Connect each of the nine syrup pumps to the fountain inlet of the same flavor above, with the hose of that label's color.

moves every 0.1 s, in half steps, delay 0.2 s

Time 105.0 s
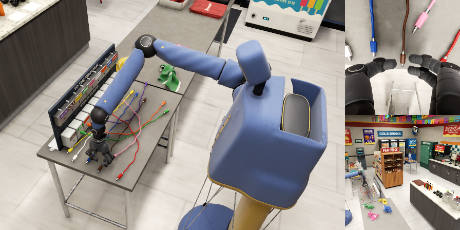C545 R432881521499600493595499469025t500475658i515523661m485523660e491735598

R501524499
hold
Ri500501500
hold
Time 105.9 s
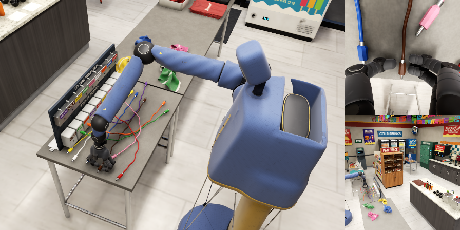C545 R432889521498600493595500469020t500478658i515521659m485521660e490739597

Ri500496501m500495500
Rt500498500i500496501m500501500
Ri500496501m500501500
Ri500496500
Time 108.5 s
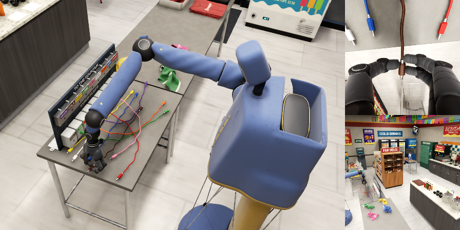C545 R424859500492599488583500444008t500483658i515511659m485516660e489727591

R487368447482532516500t500522486i500482489m500480489e515458525
R492366456484530517500t500524484i500480488m500478488e518454528
R495362465484526517500e522448532
R501360473484526517500e525444532
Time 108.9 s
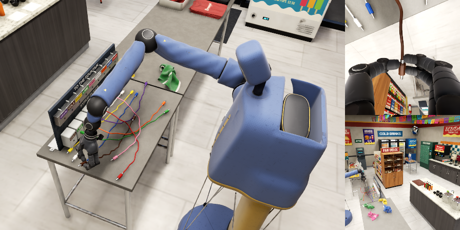C545 R421831489477595480567501426008t500483658i515511659m485516660e493717596

R508358483486526517500e528442529
R513356493488524519500e532438530
R516360504489522517500e535434530
R520360511492520517500e539430529
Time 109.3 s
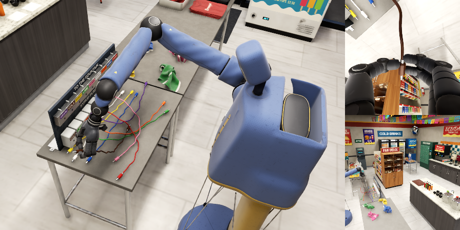C545 R421801485460588476552500414008t500483658i515511659m485516660e499702603

R525360518492520517500e543430527
R528362523493520516500e548430528
R531362529493520516500e552428530
R534366537495518514500e556430531
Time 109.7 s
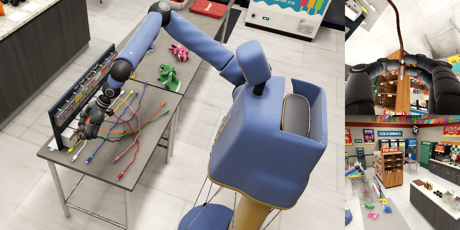C545 R426770490445581477538500407008t500483658i515511659m485516660e509686609

R535370544498518514500e560434532
R536378556499516513500e565440539
R537390565497514511500e569450549
R539404578497512509500e573462563
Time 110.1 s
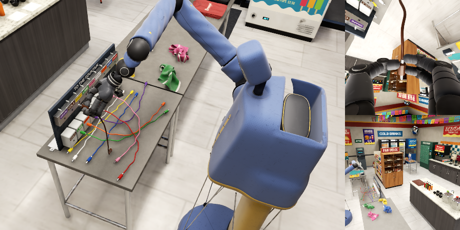C545 R433742500434573483526500403008t500483658i515511659m485516660e523671616

R542420589499508507500e573478574
R543436603502506504500e577494587
R543452615e581512598
R542468622501500499500e587528606
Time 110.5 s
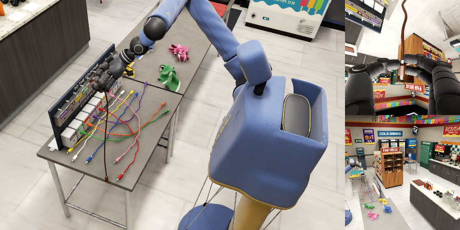C545 R441725521429569486519500402008t500483658i515511659m485516660e539665632

R540480629501498499500e591540611
R542492636501496496500e595552612
R542498636503494494500e598560606
R541500635503494494500e600564598
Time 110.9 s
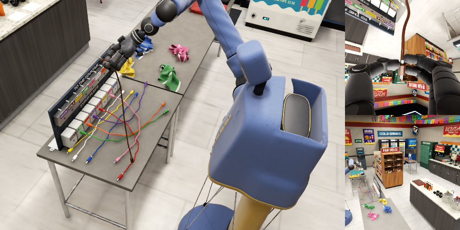C545 R450720549429569485521500402008t500483658i515511659m485516660e559672656

R542500633501496496500e602566588
R542500633501496496500e604566579
R541502635503494494500e602566569
R541502635501494493500e601564559
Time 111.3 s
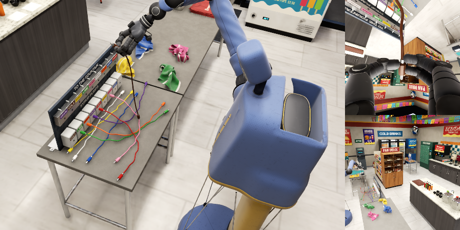C545 R458721579432571483525500403008t500483658i515511659m485516660e581685675

R541502635501496493500e596560550
R541500635503496494500e590558541
R540500629504494496500e583554534
R537498618503496497500e570546525
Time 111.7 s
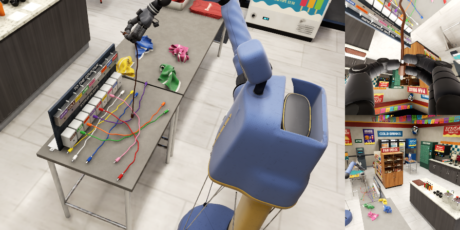C545 R467722610436574480529499404008t500483658i515511659m485516660e602698686

R531498604501498496500e559540520
R528500584501498496500e544528511
R522498567503498497500e541512506
R516498550503498497500t500523485m500479488e537500502
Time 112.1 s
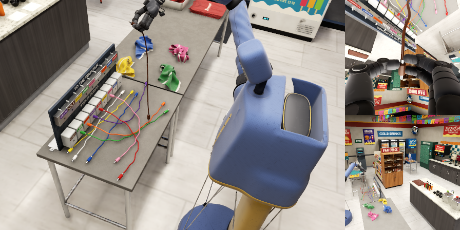C545 R474722633438575478532499405008t500483658i515511659m485516660e614706690

R512496534t500520488i500483491m500482490e524500501
R508498518t500518490i500485492m500484492
R504498504
hold
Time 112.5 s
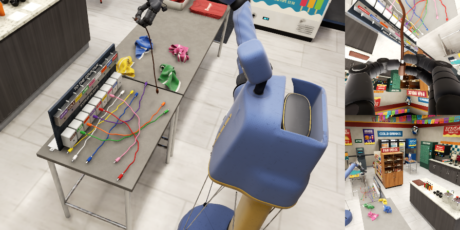C545 R476722642439576478533499406008t500483658i515511660m485516660e620705690

R501496496
hold
hold
hold
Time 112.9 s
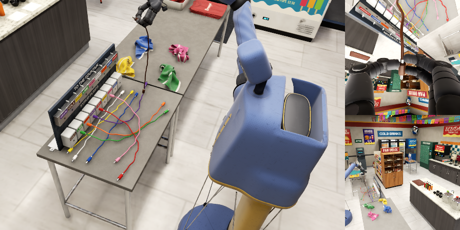C545 R476723643439576478533500406008t500483658i515511660m485516661e620705690

R503496494
hold
R501494496
hold
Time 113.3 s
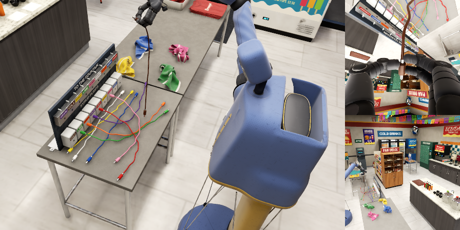C545 R476723642439576478533500406008t500483658i515511660m485516661e620705690

hold
hold
hold
R501520496
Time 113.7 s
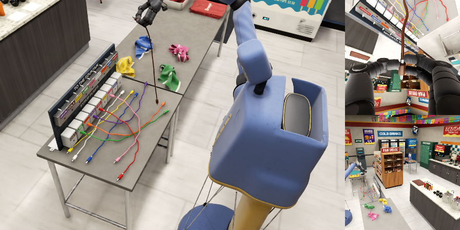C545 R476722642439576478533500406008t500483658i515511660m485516661e620705690

R501544496
R503566497
R501578493
R494582483501502499500e513532510
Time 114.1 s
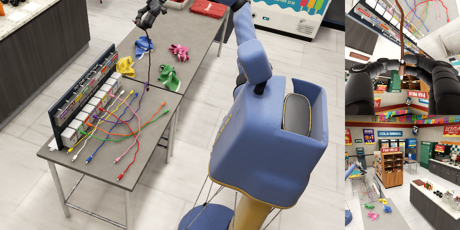C545 R476731642439577479533500406008t500483658i515511660m485516661e621710692

R485574472501506499500
R481552462501508499500t500519488i500484490m500482490
R480534460500508497500t500521486i500482489m500480489
R482518467500508497500t500524484i500480487m500478487
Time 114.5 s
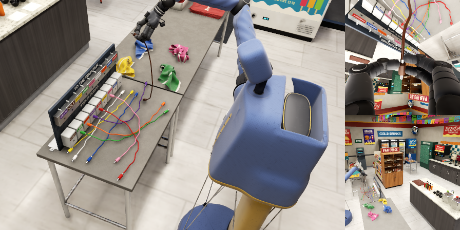C545 R473747638439577481530500404008t500483658i515511660m485516661e620714693

R484512468501508496500t500521487i500482490m500481490
R475518454501510496500t500518489i500485491m500483491
R460528437503514494500e432470485
R447544419503518491500e405460476
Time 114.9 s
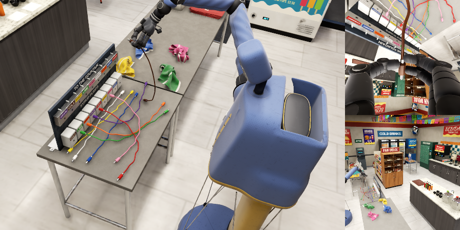C545 R468752630440579486523500403008t500483658i515511660m485516661e611710691

R439554407503520489500t500520488i500483490m500481490e383458467
R439566404501522487500t500523485i500481488m500479488e370464457
R441570408501520487500t500525483i500479487m500477487e370470449
R444574414502518486500
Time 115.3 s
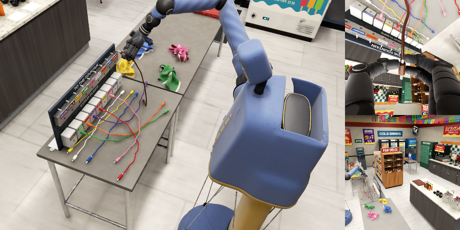C545 R456764612446584495508500400008t500483658i515511660m485516661e585700683

R447576417501518484500
R447582419500516483500
R445584421498516484500e379512433
R448586424498514484500t500522485i500481488m500479488e387504424
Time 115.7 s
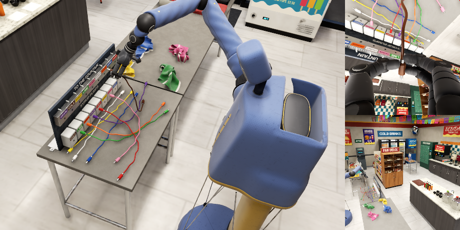C545 R444782595456590502495500400008t500483658i515511660m485516661e556697669

R450590425498514484500t500524484i500479487m500477487e394496417
R453592428498514484500e399512418
R457594432498514484500e405538426
R460600435497512486500e409560433
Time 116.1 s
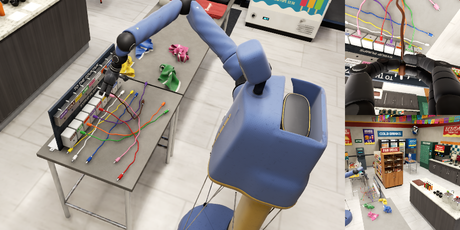C545 R433803579469595505484500401008t500483658i515511660m485516661e532698650

R461604436497512486500e416566435
R467606439497512489500e423570436
R470608439497510489500e430574437
R473608441495510490500e436576437
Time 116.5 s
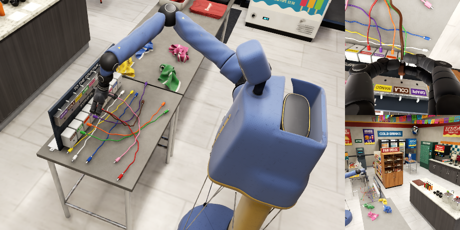C545 R424826566480598506475500403008t500483658i515511660m485516661e514710635

R476610444497510492500
R479612447497510492500
R477612448497510492500
R466606460496510493500e459584436
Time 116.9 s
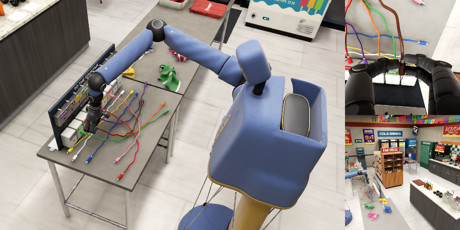C545 R419850554489599504467500405008t500483658i515511660m485516661e501727621

R454598476497508494500e464578436
R443578499e473566447
R441558513
R448530520
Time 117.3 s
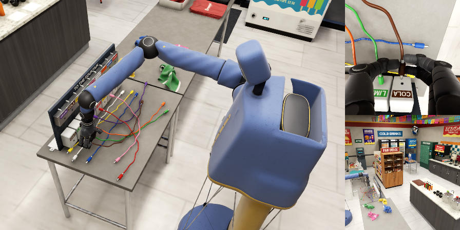C545 R410872548495600503462501407008t500483658i515511660m485516661e493743607

R459508517
R480498509
R496496502t500522486i500481489m500480488
Rt500519488i500484490m500482490
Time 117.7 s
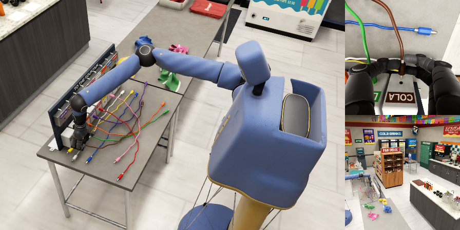C545 R401877552494600503462500407008t500483658i515511660m485516661e491747602

Rt500518489i500485491m500483491
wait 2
R501498499
hold
R501498499
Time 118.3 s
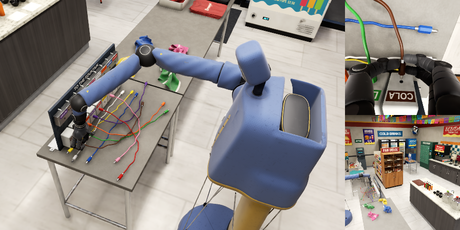C545 R401877552493600503462500407008t500483658i515511660m485516661e491747602

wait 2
R497496500
R493494502499498499500
R492494500
R494496500
R494496500
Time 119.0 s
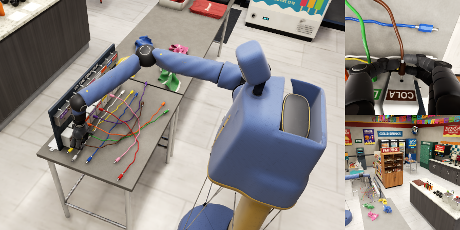C545 R399877552494600502463500407008t500483658i515511660m485516661e491747602

R494496500
R497498500
hold
hold
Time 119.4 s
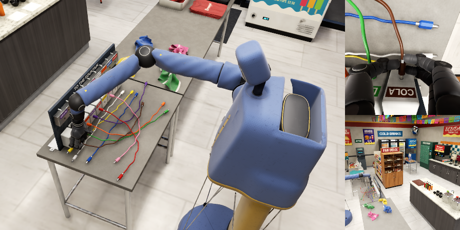C545 R398876553494600502463500407008t500483658i515511660m485516661e491748601

R497496500501500501500t500522486i500482489m500480489
R493496502t500524484i500480487m500478487
R490498502500500503500t500525483i500479487m500477486
R487498502
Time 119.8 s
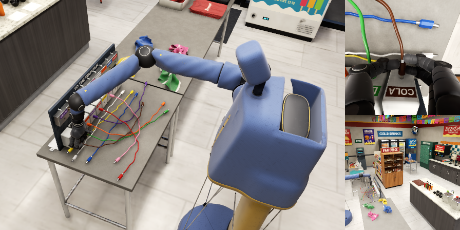C545 R397876553493600503463500407008t500483658i515511660m485516661e491748600

R485496505501500501500
R485496505501500501500
R485496505
R480496506500500503500e494502483
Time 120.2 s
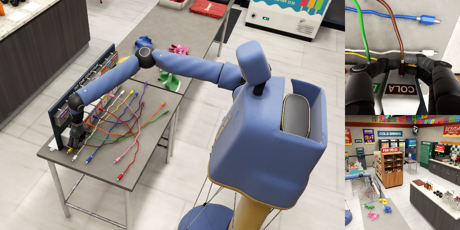C545 R396877554493600503464500407008t500483658i515511660m485516661e490748599

R479496508
R475496509500502503500
hold
R483498506501500501500
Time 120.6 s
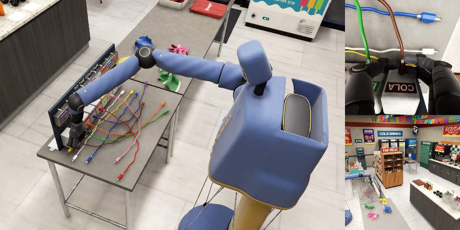C545 R394876554491600503464500407008t500483658i515511660m485515661e490748599

hold
hold
R493498502t500522485i500482489m500480488
R501498499t500512493i500493495m500490494
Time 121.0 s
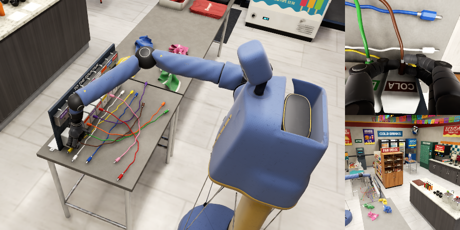C545 R394876554491600503464500407008t500483658i515511660m485515661e490748598

R503498500t500498499i500507499m500502498
Rt500494501i500511501m500507499
Rt500493501i500512501m500507499
Rt500494501i500508501m500506500
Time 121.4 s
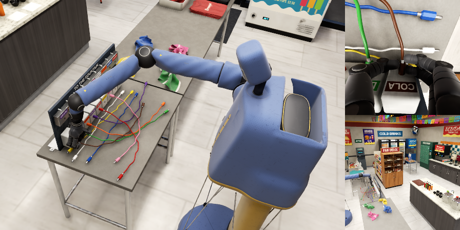C545 R394876554491599503464500407012t500481657i515514659m485518660e490747600

Rt500498500i500503500m500502500
hold
R503494497
R511478494498500496500
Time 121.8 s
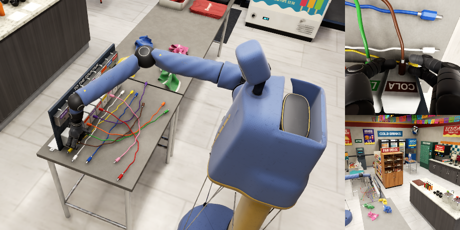C545 R394876554491599503464500407026t500475658i515523660m485524660e491747600

R521460492495502490500
R537448493495504487500
R554448501495508487500
R575462516497516492500e523478557
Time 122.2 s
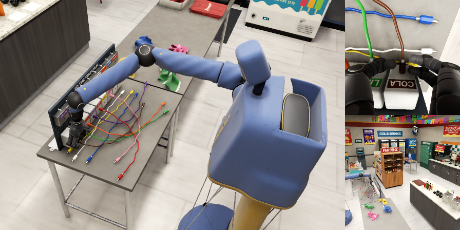C545 R397871554495600502463499407025t500476658i515523660m485523660e491743602

R592480534498522496500e536488584
R596490555500528497500e548496600
R593494574500532500500e557502606
R580494584501534501500e559502600
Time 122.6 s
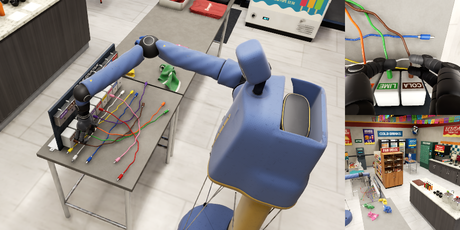C545 R414864559499600500451500413025t500476658i515523660m485523660e499739620

R575498590501536501500e562506594
R572500593503536500500e562506586
R572498593503534500500
R571498591503534500500
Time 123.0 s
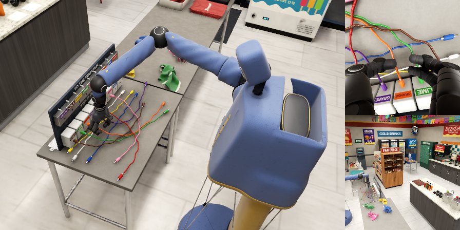C545 R431864578497600502430499428025t500476658i515523660m485523660e513738642

R572500593503536500500
R569498593504534501500e573504571
R569498593504534501500e576500569
R571496591503534500500e575502563
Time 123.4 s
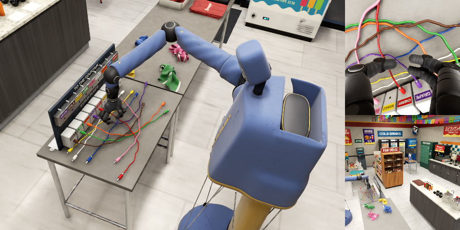C545 R446864599497600504414500449025t500476658i515523660m485523660e529740660

R571498591503534500500e575504557
R571498591504534501500e577504553
R571498594506536500500e581504551
R569498593504536498500e572482543
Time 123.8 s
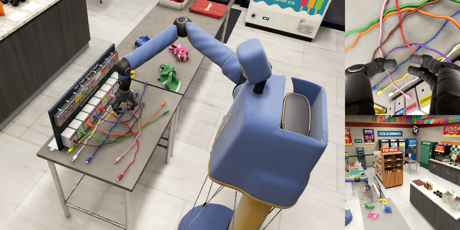C545 R461864619497600507404499472025t500476658i515523660m485523660e547739673

R569498590504534498500e568476536
R563494584503532500500e567486533
R562500577504528498500e565506531
R544494558503522500500e549502521
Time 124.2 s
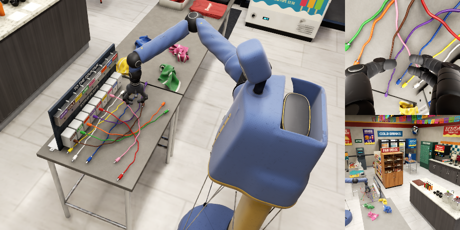C545 R476864640500599510400500498025t500476658i515523660m485523660e563736682

R531498537503514500500
R515498517501508499500
hold
R500496497
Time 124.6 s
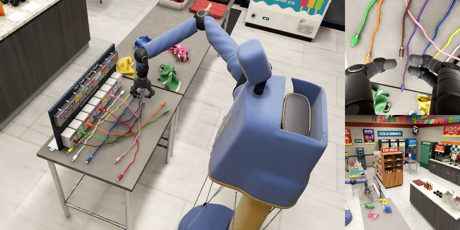C545 R484865652501599511401500513025t500476658i515523660m485523660e571736686

hold
R503500497
R503516497
R500534497497498500500
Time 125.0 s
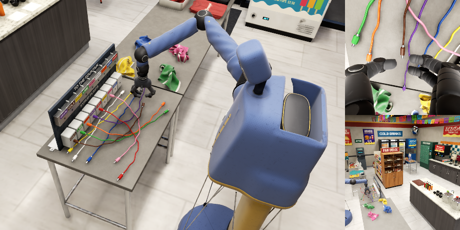C545 R484864652502599511401500513025t500476658i515523660m485523660e571736686

R501556496496498502500
R501570496494500503500
R501568496496500502500e493536499
R500554497496500502500e491524497
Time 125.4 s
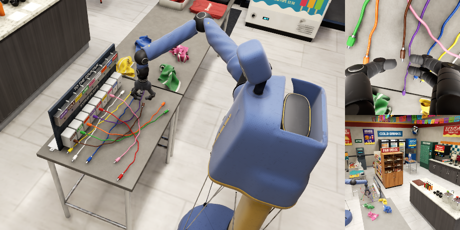C545 R484874652501600509401500513025t500476658i515523660m485523660e570743686

R498534496e494522497
R504522496
R508510497501504501500
R513500498501506501500
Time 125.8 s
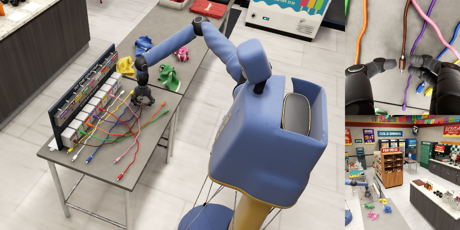C545 R484885651501600507401500513025t500476658i515523660m485523660e569747685

R515498495500508500500
R514496494500508500500
R514496494500508500500
R514496497500508500500
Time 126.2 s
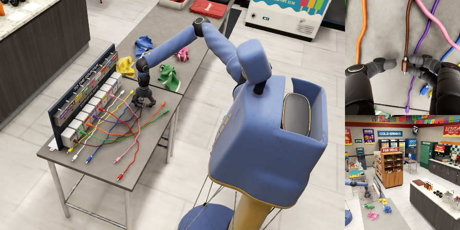C545 R486886651501600507402500517025t500476658i515523660m485523660e570748686

R514498497500508500500
R513498495500508500500
R506500497500504500500
R497504497500498500500
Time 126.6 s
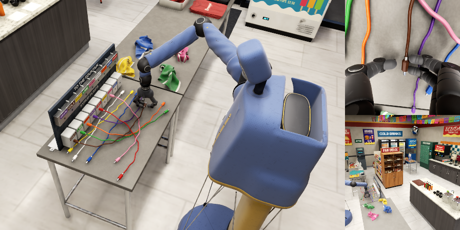C545 R489886651502600507403500523025t500476658i515523660m485523660e572748687

R494508497500496500500
R496510499500496500500
R499506499
R501500499i500500501
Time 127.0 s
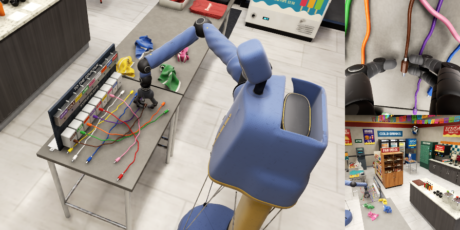C545 R489888651502600507403500523025t500476658i515523660m485523660e571749686

hold
hold
Rt500505500i500496501m500495500
hold
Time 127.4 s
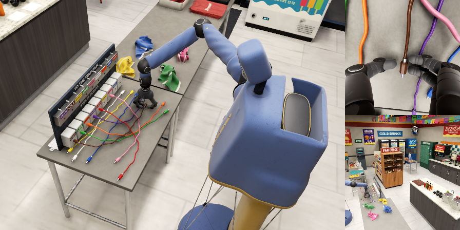C545 R488889651501600507402500522025t500476658i515523659m485523660e572749687

Rm500495500
Rt500503500i500495500m500495500
Ri500495500m500495500
Rt500498500i500495500m500501500
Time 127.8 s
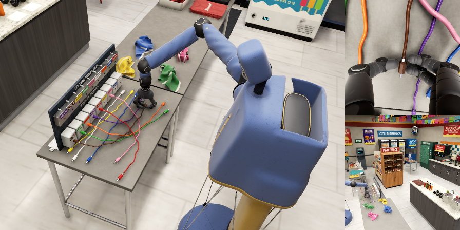C545 R488888651501600507402499522016t500480658i515520660m485518660e572749687

Ri500495500m500501500
Rt500503498i500497498m500496498
Rt500514493i500490495m500488495
Rt500522487i500484491m500481490
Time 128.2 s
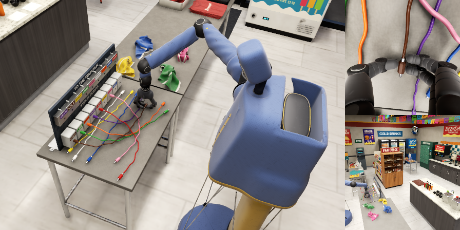C545 R488888651501600507402499522015t500480658i515517660m485517660e572749687

Rt500523485i500482490m500480488
hold
Ri500482491m500479489
hold
